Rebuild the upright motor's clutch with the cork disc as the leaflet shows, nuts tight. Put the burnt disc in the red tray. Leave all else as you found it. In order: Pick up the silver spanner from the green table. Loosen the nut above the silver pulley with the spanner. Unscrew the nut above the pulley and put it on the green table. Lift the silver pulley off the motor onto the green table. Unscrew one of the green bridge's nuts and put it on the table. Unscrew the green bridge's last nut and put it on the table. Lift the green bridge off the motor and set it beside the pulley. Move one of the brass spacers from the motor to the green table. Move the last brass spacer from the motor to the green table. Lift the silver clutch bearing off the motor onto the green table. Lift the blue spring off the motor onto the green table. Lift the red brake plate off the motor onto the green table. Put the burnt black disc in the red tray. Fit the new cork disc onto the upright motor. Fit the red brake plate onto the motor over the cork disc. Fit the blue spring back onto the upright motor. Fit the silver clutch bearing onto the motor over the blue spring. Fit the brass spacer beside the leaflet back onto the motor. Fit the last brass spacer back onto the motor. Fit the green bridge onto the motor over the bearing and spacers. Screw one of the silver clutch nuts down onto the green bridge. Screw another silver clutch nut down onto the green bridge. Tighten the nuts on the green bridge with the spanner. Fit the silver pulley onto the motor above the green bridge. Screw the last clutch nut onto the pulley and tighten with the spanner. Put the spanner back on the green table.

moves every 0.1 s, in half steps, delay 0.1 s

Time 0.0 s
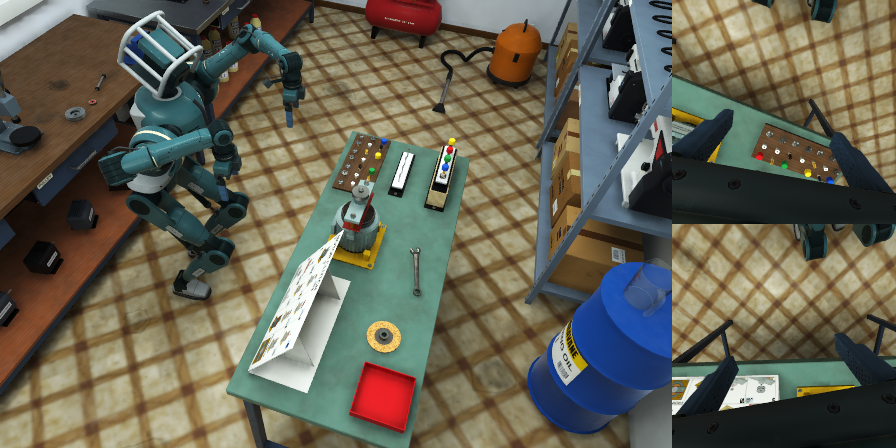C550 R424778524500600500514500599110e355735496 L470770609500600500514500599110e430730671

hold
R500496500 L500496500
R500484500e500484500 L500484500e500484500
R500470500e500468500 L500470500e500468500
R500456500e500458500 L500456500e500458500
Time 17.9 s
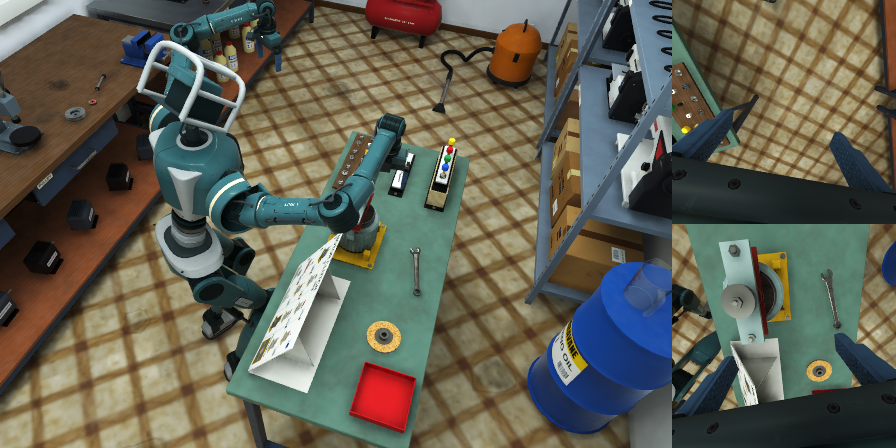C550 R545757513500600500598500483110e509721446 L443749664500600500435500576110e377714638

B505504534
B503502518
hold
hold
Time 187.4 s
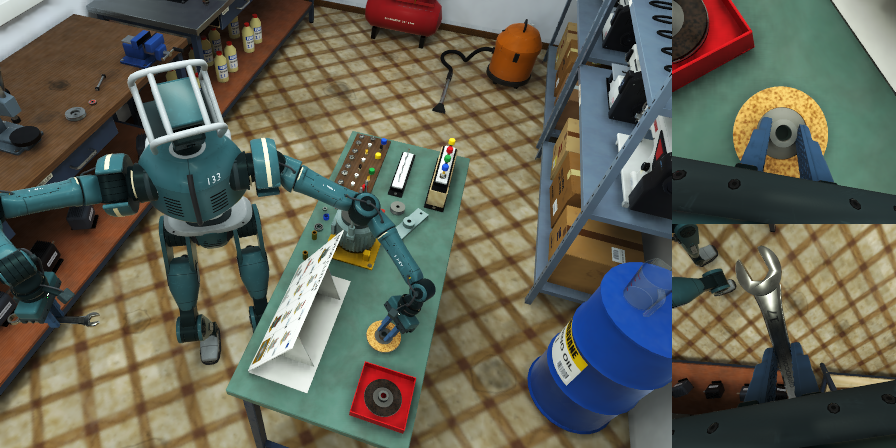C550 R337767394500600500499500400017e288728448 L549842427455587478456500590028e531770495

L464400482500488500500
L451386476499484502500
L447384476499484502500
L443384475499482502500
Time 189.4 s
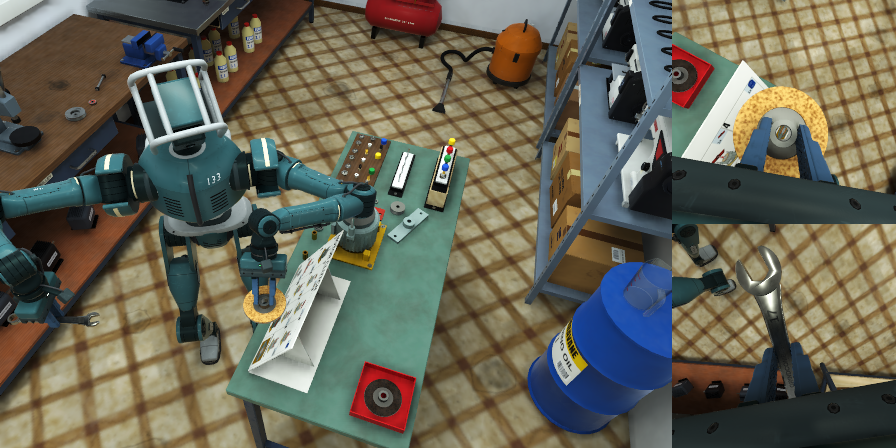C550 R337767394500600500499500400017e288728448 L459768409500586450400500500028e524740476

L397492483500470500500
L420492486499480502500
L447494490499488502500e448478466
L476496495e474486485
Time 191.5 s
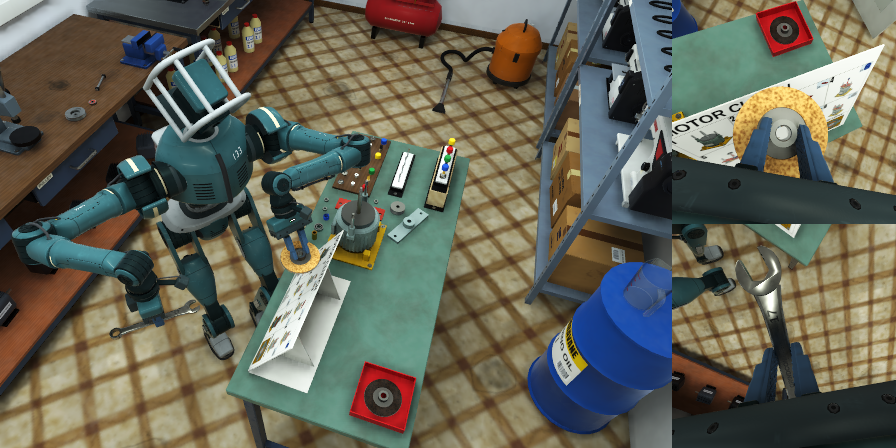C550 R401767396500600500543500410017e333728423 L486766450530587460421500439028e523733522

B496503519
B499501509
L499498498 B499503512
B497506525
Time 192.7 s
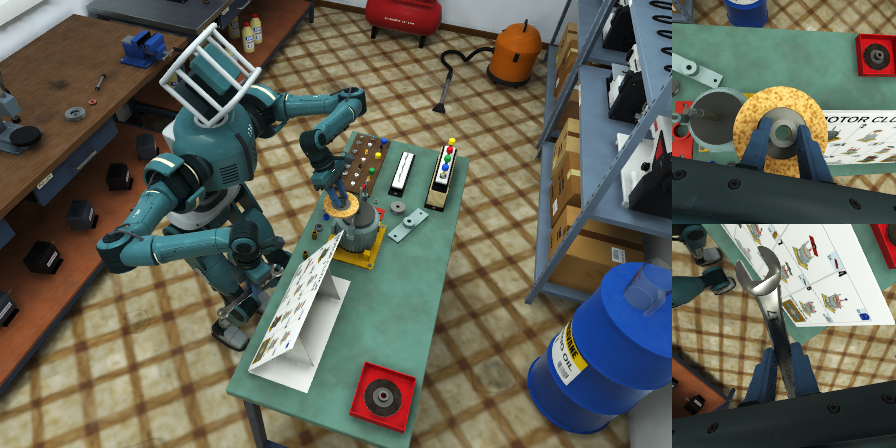C550 R458767420500600500574500433017e384728419 L515766502543587475451500413028e521733584

B494513553
B496510540
B497506526
B498502512
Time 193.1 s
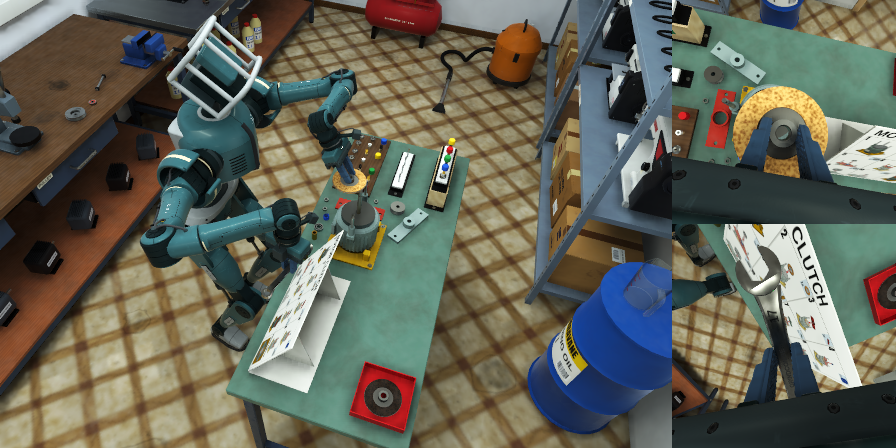C550 R478767437500600499584500446017e406728423 L522766527547587482465499406028e514733608

hold
hold
hold
hold
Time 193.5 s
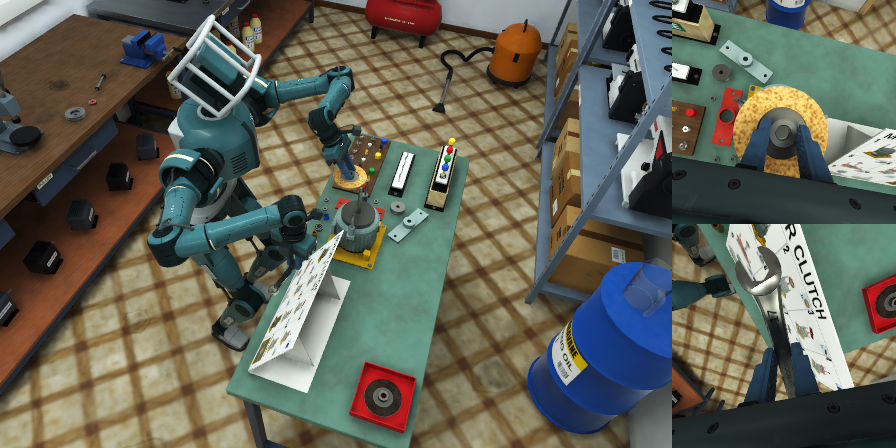C550 R480767438500600500585500448017e408728424 L522766530547587483467500406028e513733611

hold
hold
L500520500500498500500
L500538502
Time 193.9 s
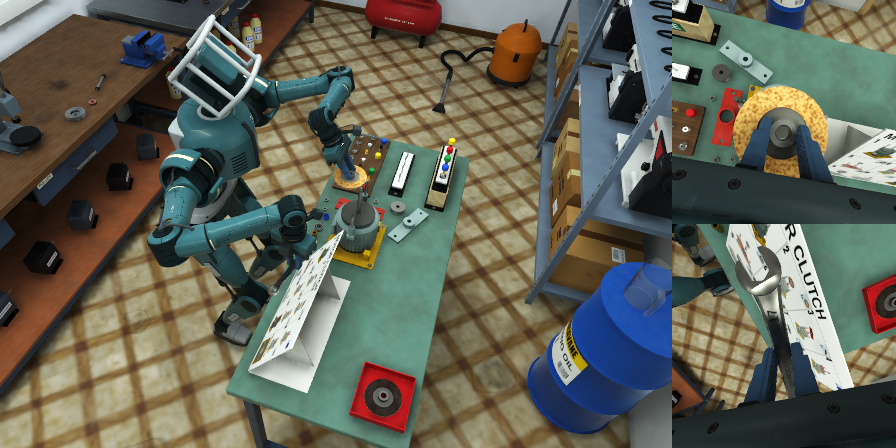C550 R480767438500600500585500448017e408728424 L522766530547587483467500405028e513733611

L500530502
L500508500
hold
hold
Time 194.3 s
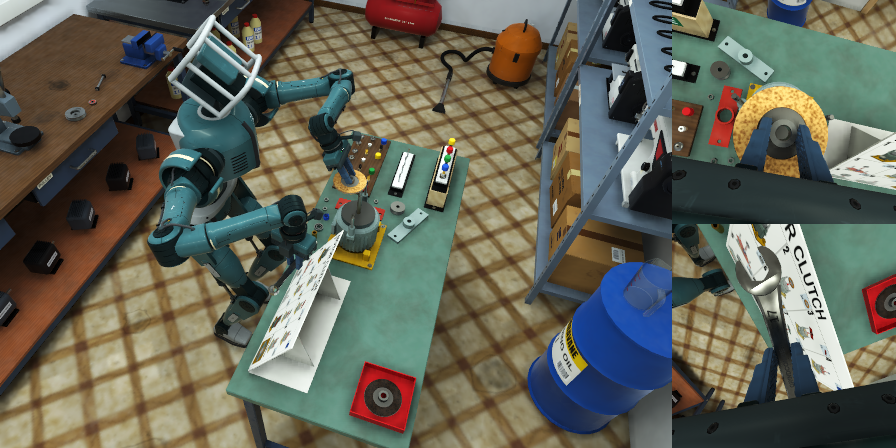C550 R480767438500600500585500448017e408728424 L522771530547587484468500405028e513735611

L518500494
L537502487
L545502484
L541502484
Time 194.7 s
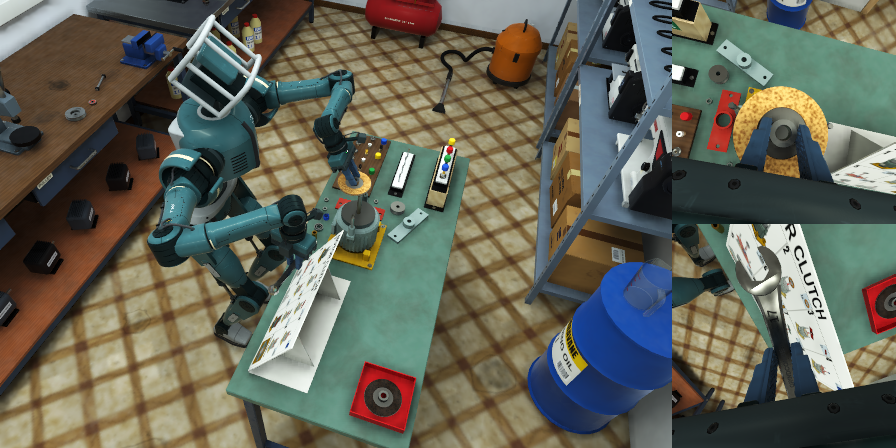C550 R480767438500600500585500448017e408728424 L527772528547587484468500405028e514736610

L525504490
L510506497
L502516500
L500526500
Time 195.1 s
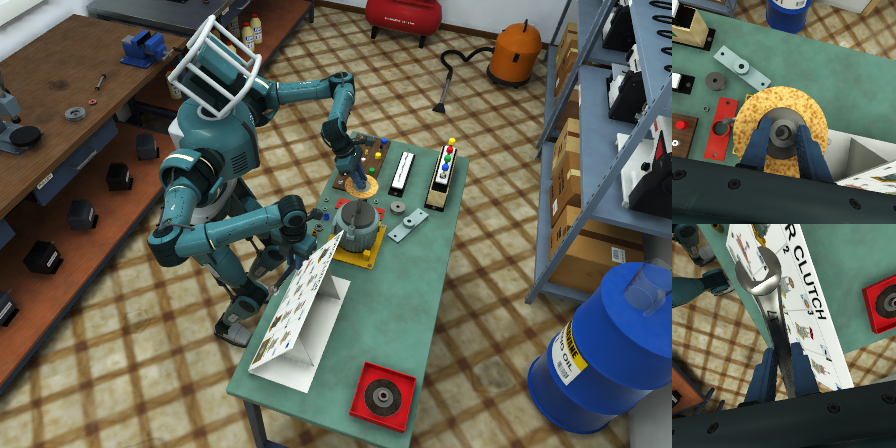C550 R480767438500600500585500448017e408728424 L532773526547587484468500405028e514737609

L498540500
L498546502
L498540502
L500528500
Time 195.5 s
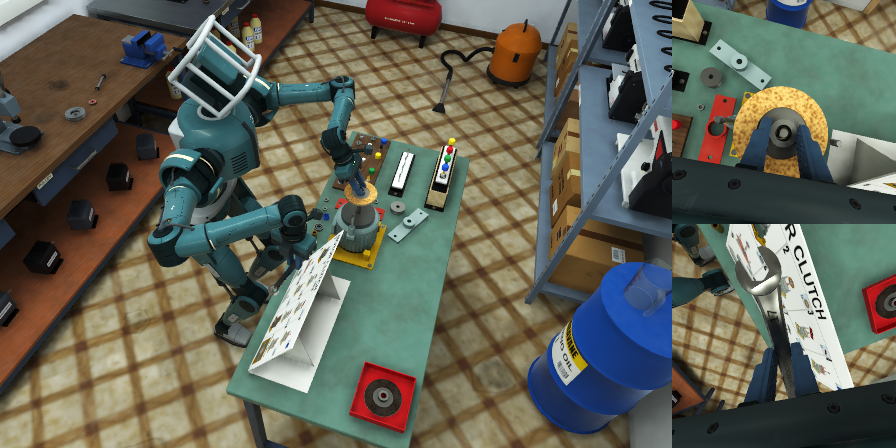C550 R480767438500600500585500448017e408728424 L532783526547587484468500405028e515742610

L500514500
hold
L498498500
hold
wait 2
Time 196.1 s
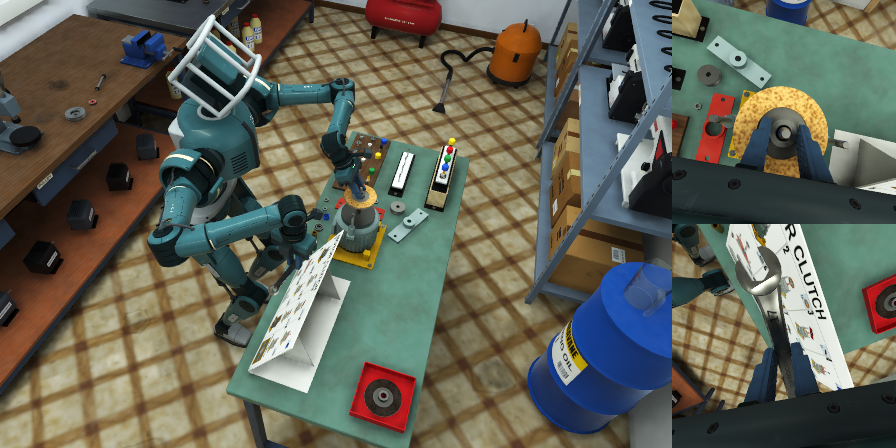C550 R480767438500600500585500448017e408728424 L532785526547587484468500405028e515743610

L500520500
L500544500
L500560500
L498560502
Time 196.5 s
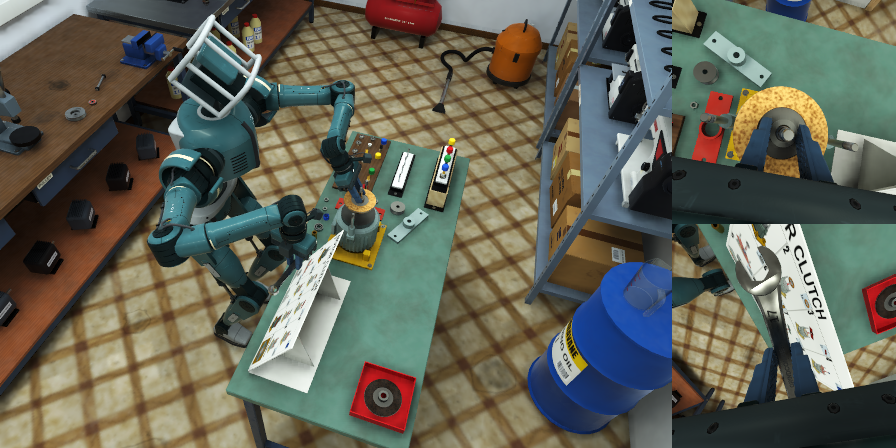C550 R480767438500600500585500448017e408728424 L532793526547587484468500405028e515748610

L498554500
L498544500e500514498
L498532500
L500520502
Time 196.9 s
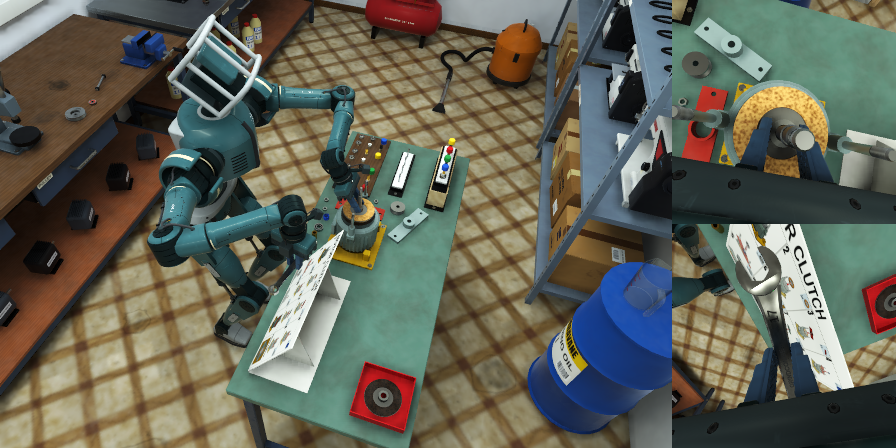C550 R480767438500600500585500448017e408728424 L532802526547587484468500405028e515751610

L500510502
L500502500
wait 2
L500502500502500500511
hold
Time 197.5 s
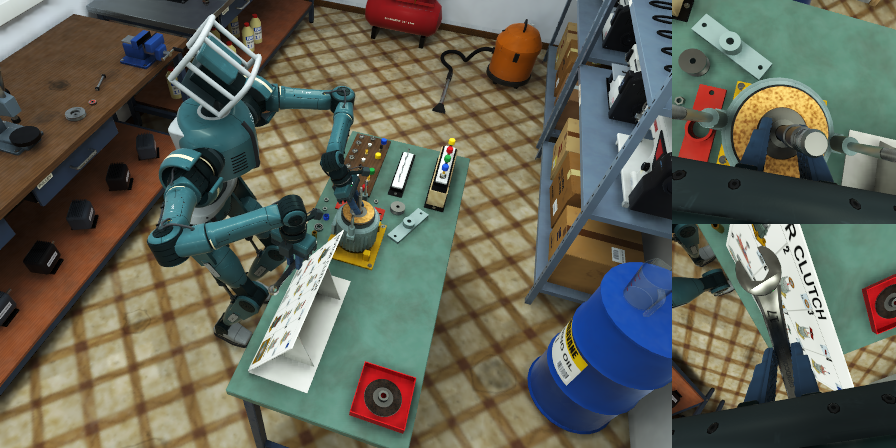C550 R480767438500600500585500448017e408728424 L532804526547587484468499405028e515753610

hold
hold
L500488500
L500466500
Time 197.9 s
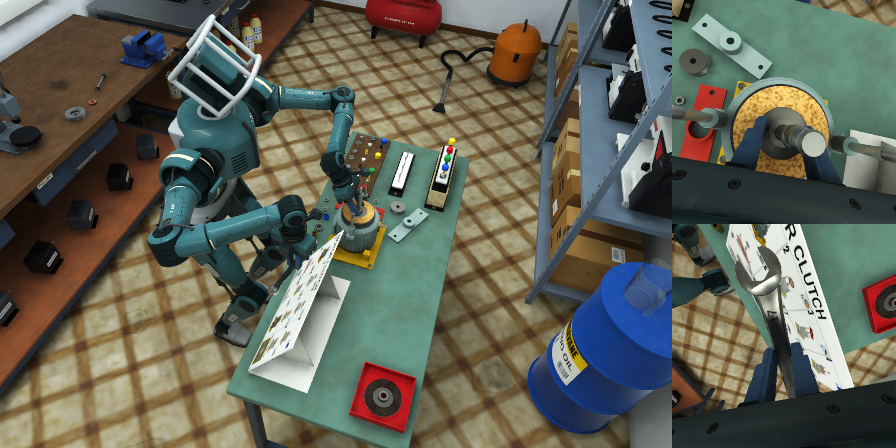C550 R480767438500600500585500448017e408728424 L532805526547587484468500405039e515753609

L498444500
L500428500
L500418500
L500416498
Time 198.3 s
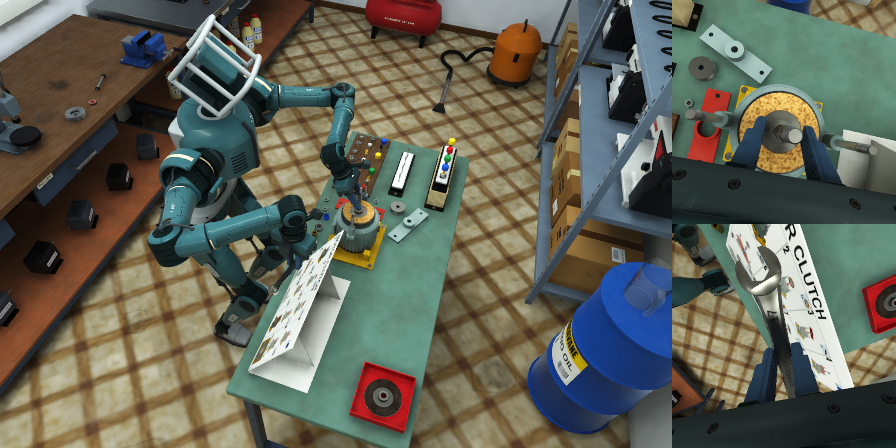C550 R480767438500600500585500448017e408728424 L532794526547587484468500405039e515748609

L500418498
L502418500
L510432521500518500535
L521456560500548500500
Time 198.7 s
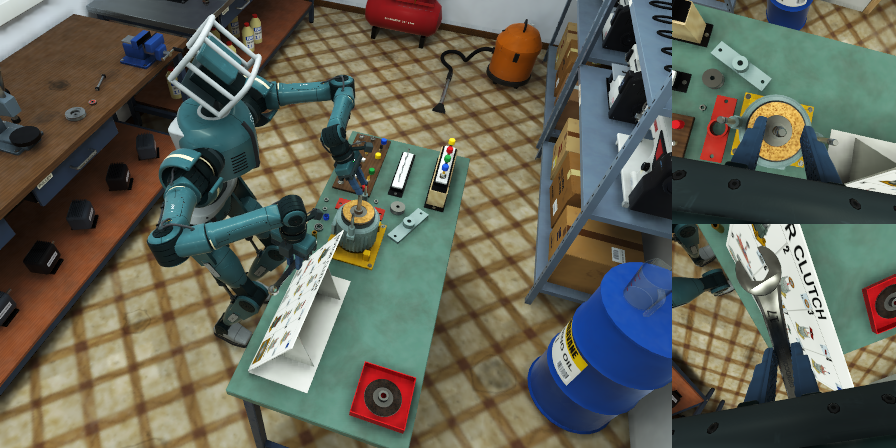C550 R480767438500600500585500448017e408728424 L532776526547587484468500405039e514739609

L528494588498574502500
L524530592498586502500
L515556581498588500500
L508576572500586500500
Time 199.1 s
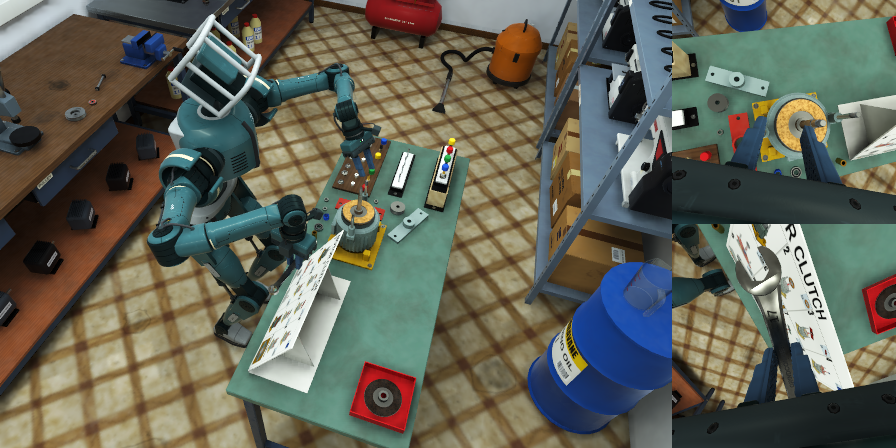C550 R480767439500600500585500448017e408728424 L536774542534587464428500430039e510744634

L506592566500584500500e458544574
L504606564500578500500
L503612560500570500500
L503618558500562500500
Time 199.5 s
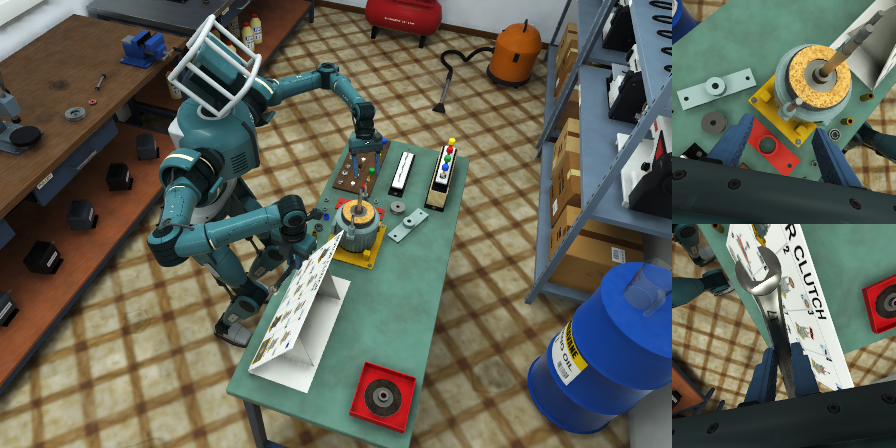C550 R480767439500600500585500448017e408728424 L538793557508587451401500484071e501754650

L503620554498552498500
L502616550498538498500
L502608544500528500500
L503584532502520500500
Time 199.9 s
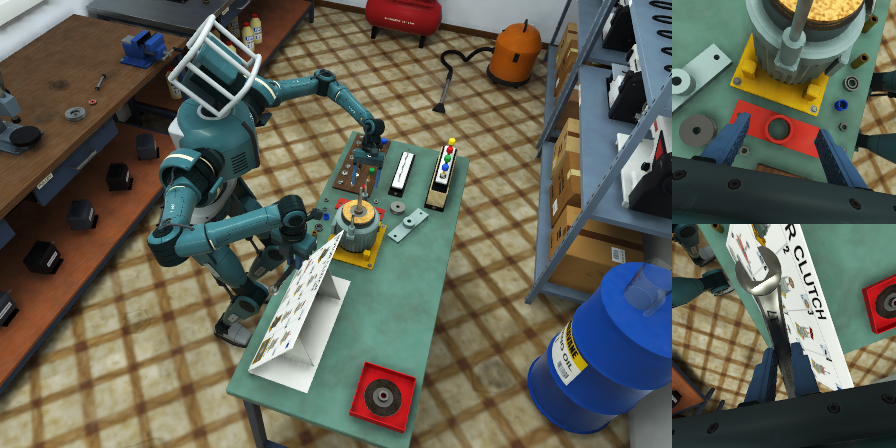C550 R480767438500600500585500448017e408728424 L539821569488586451403500524074e497765653

L502558520502512498500
L501528510
L500510504
L502500500500500500500
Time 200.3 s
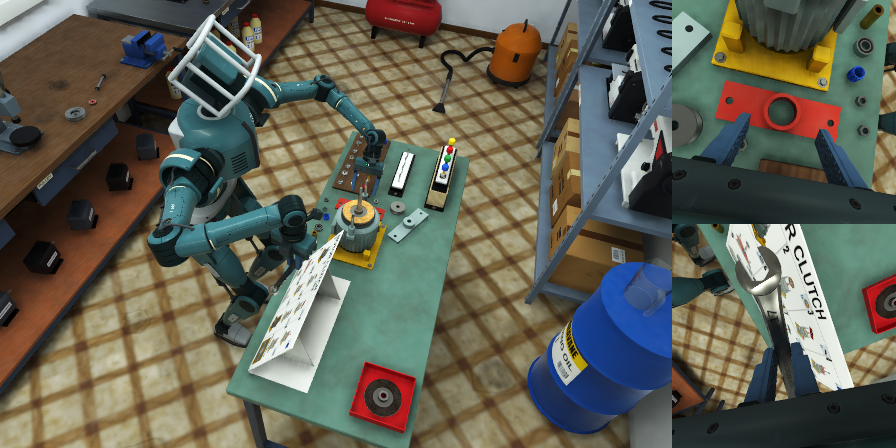C550 R480767438500600500585500448017e408728424 L539832573484587453405500531074e497768652

hold
hold
hold
hold
L495518490
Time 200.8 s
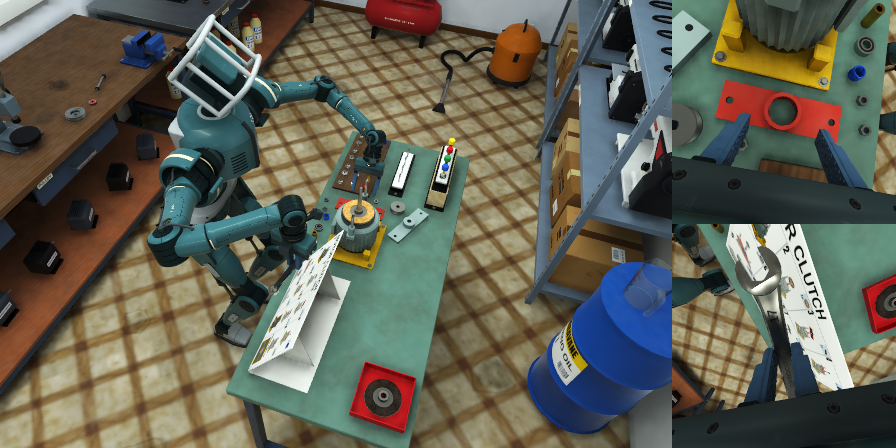C550 R480767438500600500585500448017e408728424 L539832573484587453405500531074e497768652

L492538479
L492552473
L494552474
L494544478500502500500e508514479
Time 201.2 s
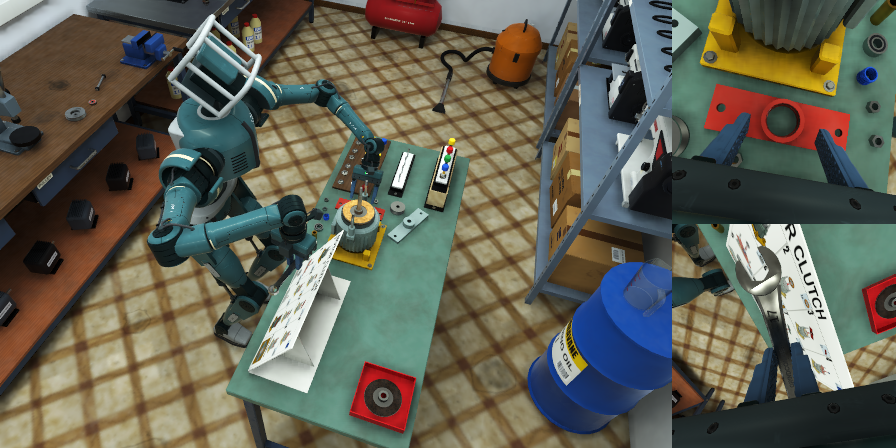C550 R480767438500600500585500448017e408728424 L538840569484587453405500531074e498771649

L494534482
L497516490
hold
hold
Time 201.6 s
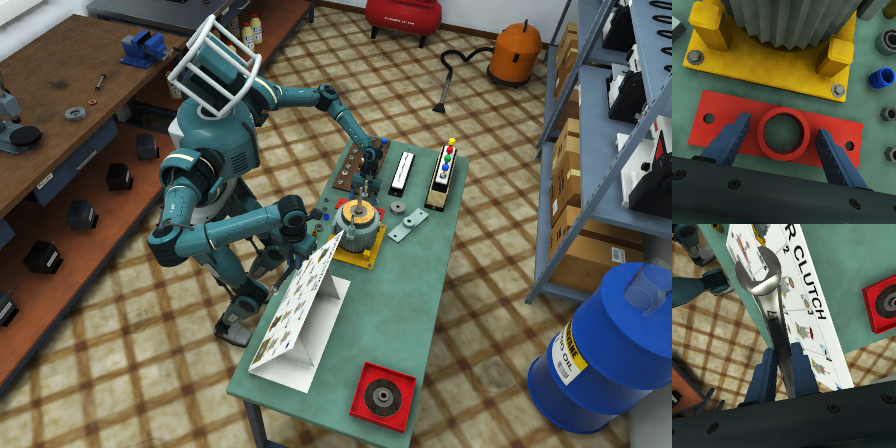C550 R480767438500600500585500448017e408728424 L537846566484587453405500532074e500774645

L500500500500500500460
L500500500500500500460
L500500500500500500460
L500500500500500500460
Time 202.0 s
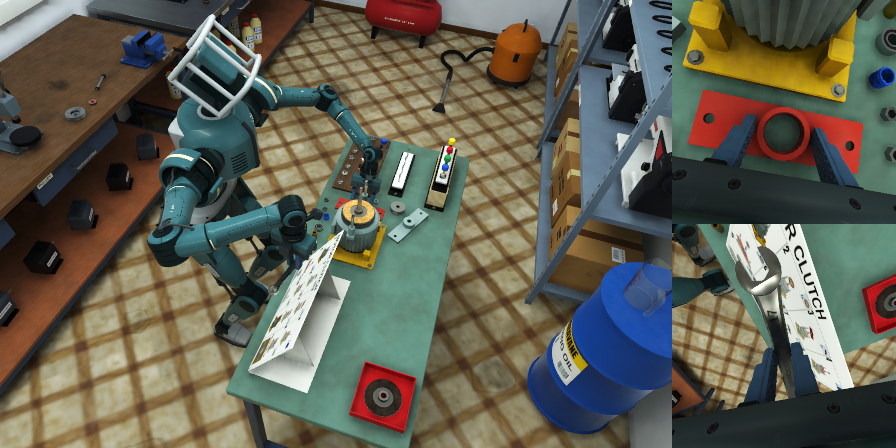C550 R480767438500600500585500448017e408728424 L537846566484587453405500532058e500774646

L500500500500498500460
L500500500500500500490
L500500500500500500490
L500500500500500500490
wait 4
L500480500
L498456500500498500500
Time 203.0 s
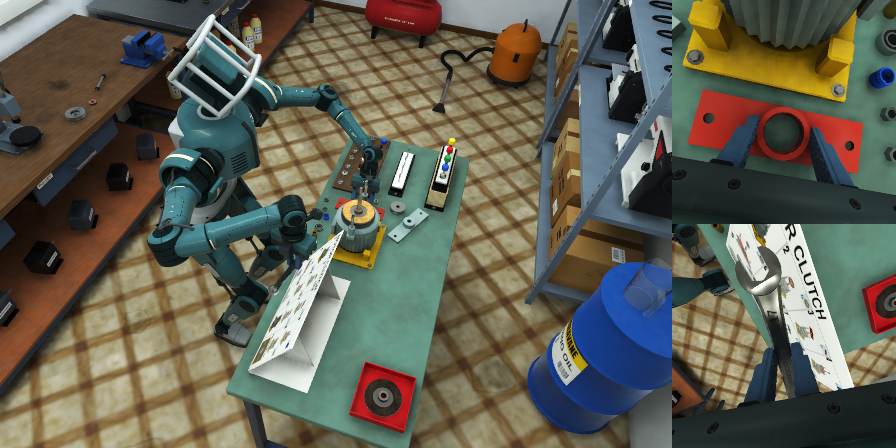C550 R480767438500600500585500448017e408728424 L537846566484587453405500532056e499774646

L494420497498488498500
L482392498500478500500
L476378496500470500500
L475378492498464500500
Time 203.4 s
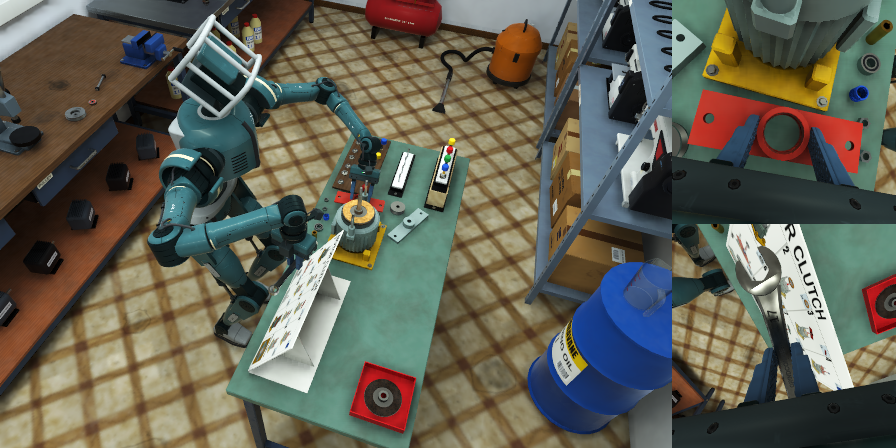C550 R480767438500600500585500448017e408728424 L534828566490587452402500521056e497765654

L477378486498458500500
L476378482500452500500
L478380474500444500500
L479384466500434502500e517458486
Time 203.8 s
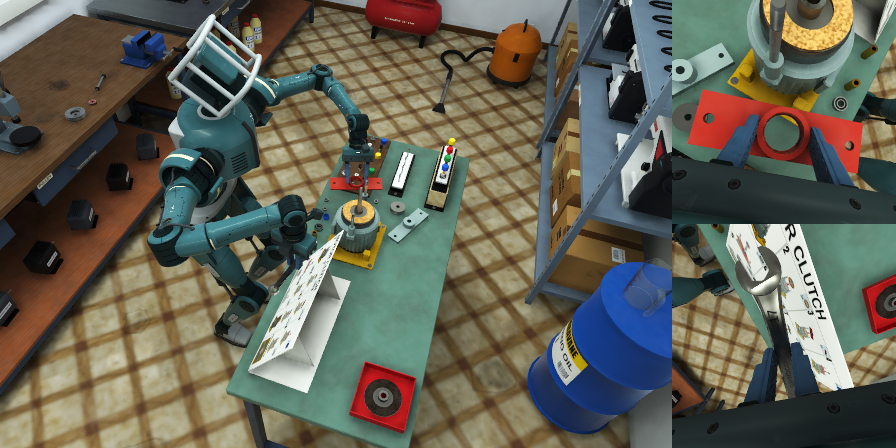C550 R480767439500600500585500448017e408728424 L530805563504587451400501493056e495759658

L480390456500426500500e537454459
L479398446500422500500e551450435
L478414432500422500500
L477426420500422500500
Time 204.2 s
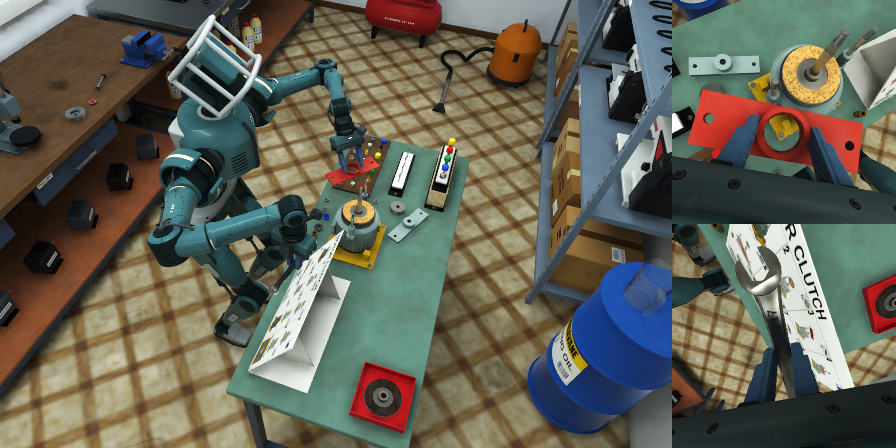C550 R480767438500600500585500448017e408728424 L525782554529587460417501444056e502749650

L474446414498428498500
L474466414498438498500
L478490434498456500500
L484506457500474500500
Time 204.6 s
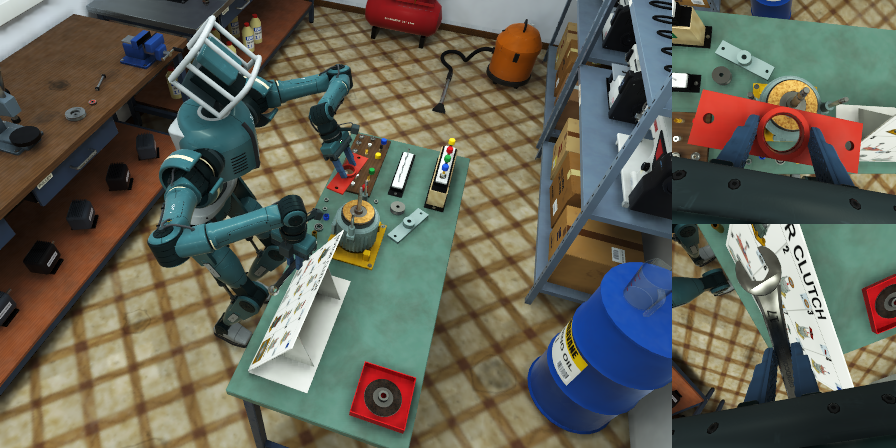C550 R480767438500600500585500448017e408728424 L520771537546587479457501410056e513738620

L492508481500488500500
hold
L498498500
hold
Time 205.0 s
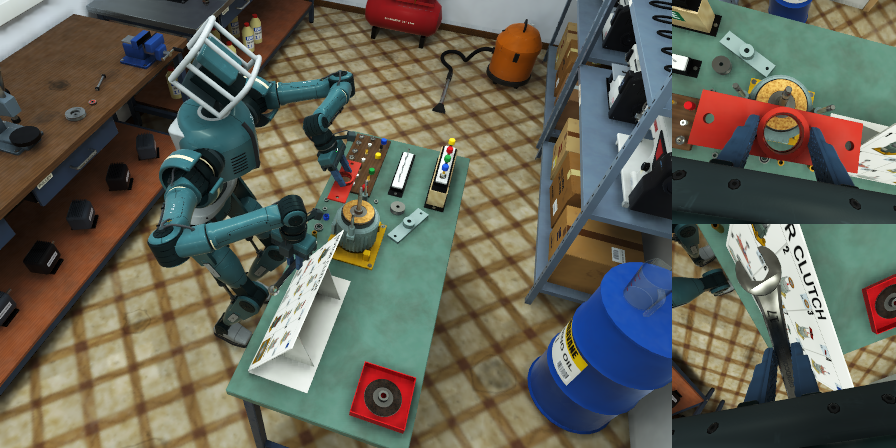C550 R480767438500600500585500448017e408728424 L518772531547587485468500405056e514737610

L500498500
L514498497
L531500491
L541500486
L541500486
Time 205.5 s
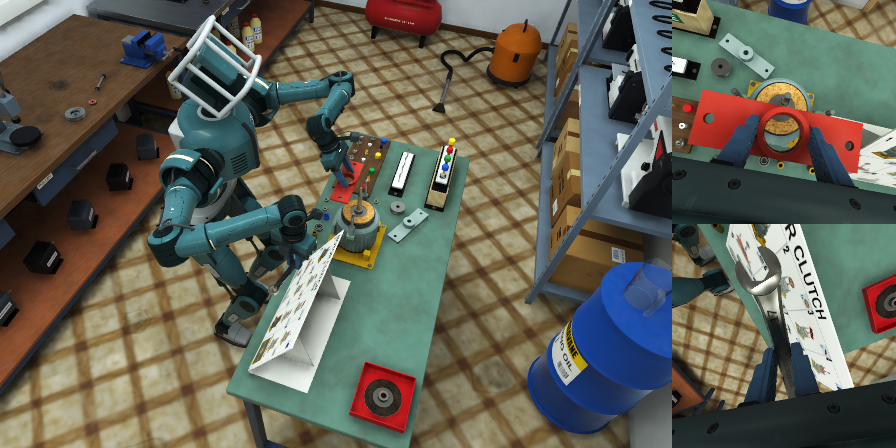C550 R480767438500600500585500448017e408728424 L521772530547587485468500405056e514737610

L541500486
L537500489498500498500
L524500494
L510502497
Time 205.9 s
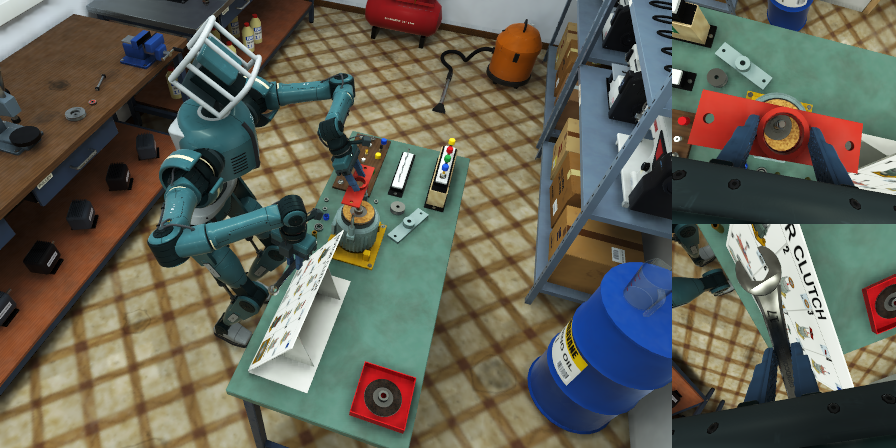C550 R480767438500600500585500448017e408728424 L530773527547587484468500405056e514739609

L502508500
L500516500
L498530500
L498542500
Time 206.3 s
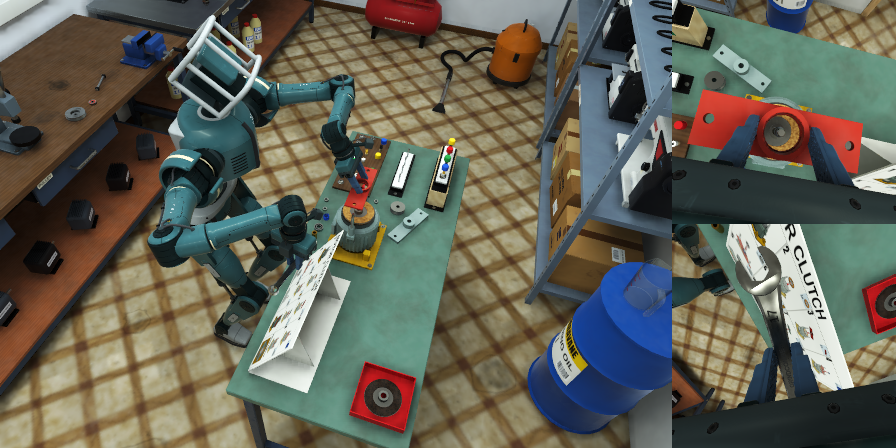C550 R480767438500600500585500448017e408728424 L532776526547587484468500405056e514740609

L498540502
L498530502
L498522500
L498516500
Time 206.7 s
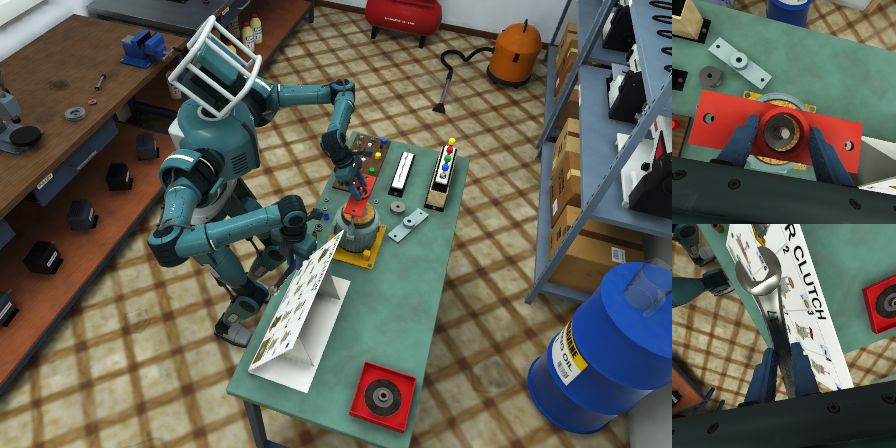C550 R480767438500600500585500448017e408728424 L532784526547587484468500405056e515745609

L498508500
hold
hold
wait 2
L498522500e500504500
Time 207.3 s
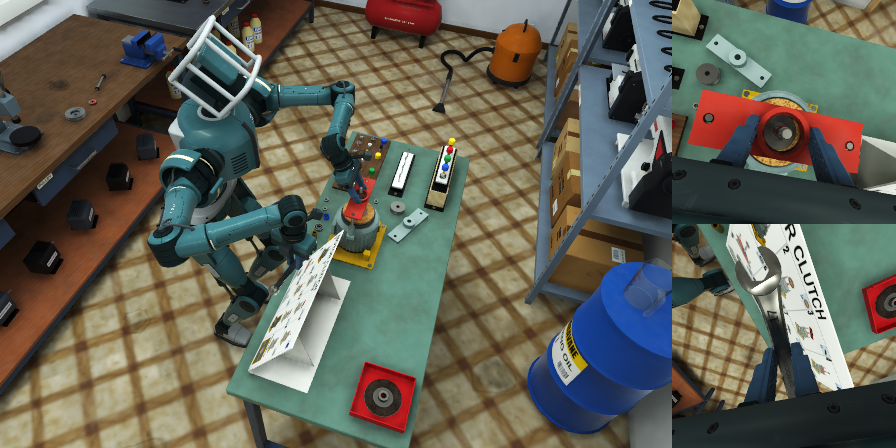C550 R480767438500600500585500448017e408728424 L532787526547587484468500405056e515746609

L498548500
L498560502
L498552502
L498538500
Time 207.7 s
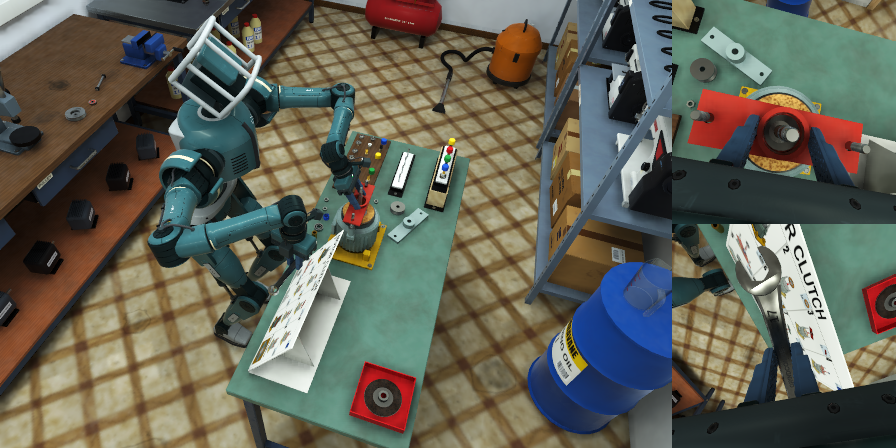C550 R480767438500600500585500448017e408728424 L532796526547587484468500405056e515750610

L498526500
L498512500
hold
hold
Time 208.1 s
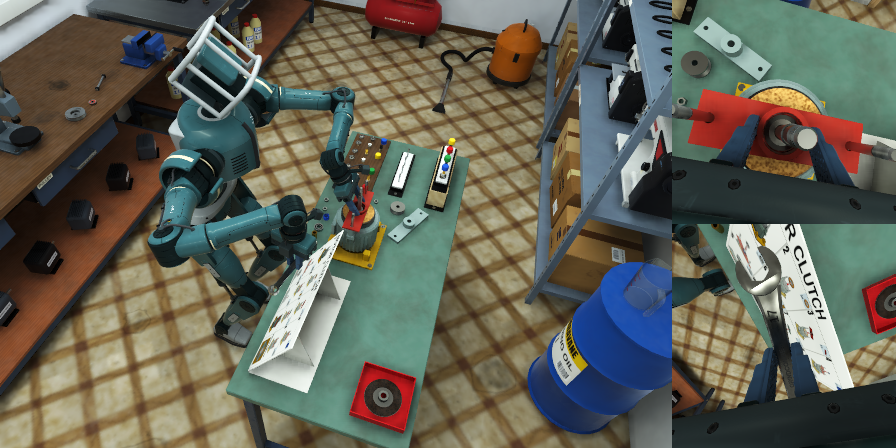C550 R480767438500600500585500448017e408728424 L532802526547586483468499405056e515753610

L500502502504502500511
hold
L500502500502500500500
hold
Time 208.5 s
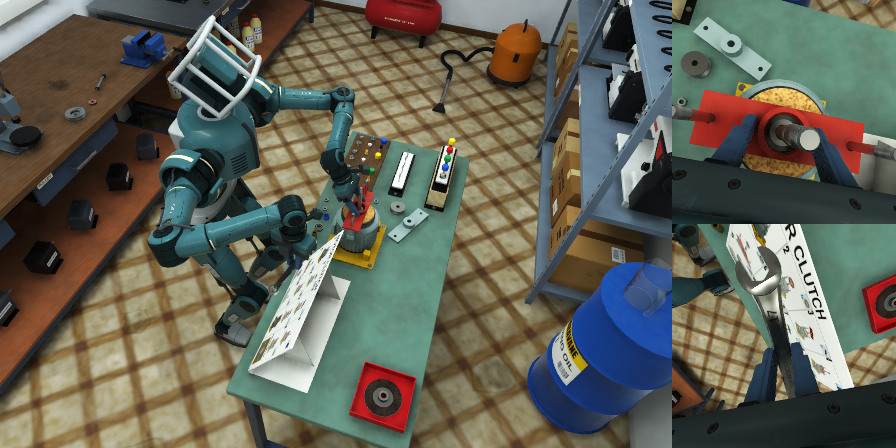C550 R480767439500600500585500448017e408728424 L532802526547587484468500405066e515753610

L500498500
L500480500
L500458500
L500438500
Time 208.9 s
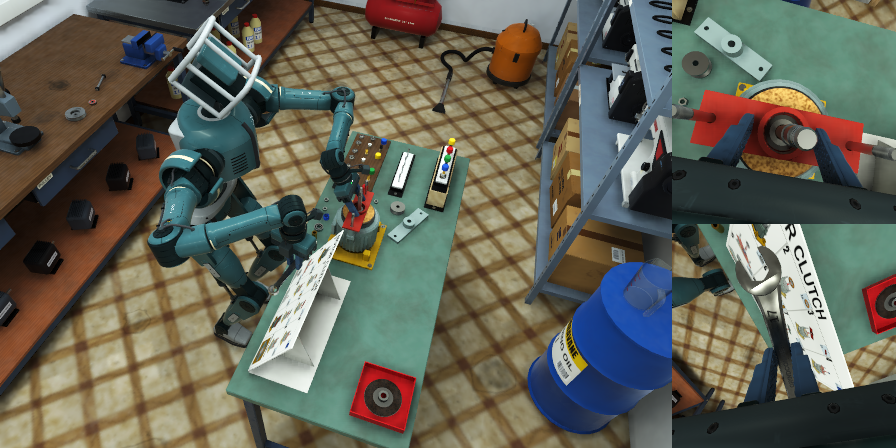C550 R480767438500600500585500448017e408728424 L532801526547587484468500405067e515752610

L500428500
L500424500
L500424500
L500422500e495452494
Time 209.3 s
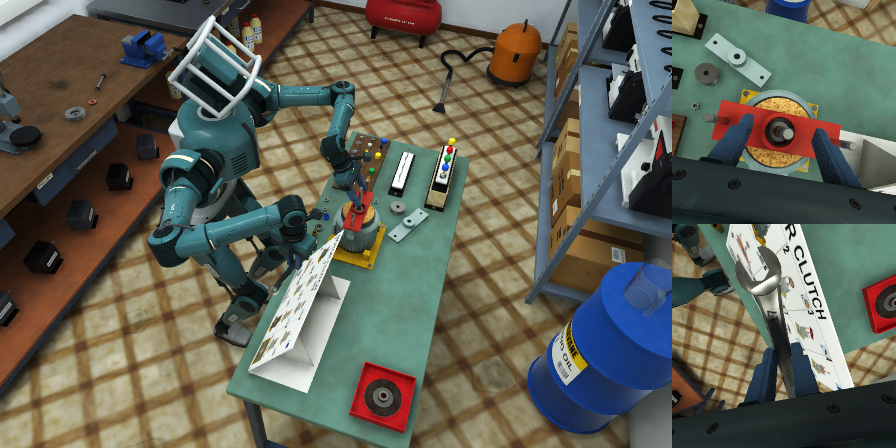C550 R480767438500600500585500448017e408728424 L532787526547587484468500405067e515746609

L496428504500504500474e496460502
L473450531500522500500e494478543
L447484561500540502500
L438526576500542500500
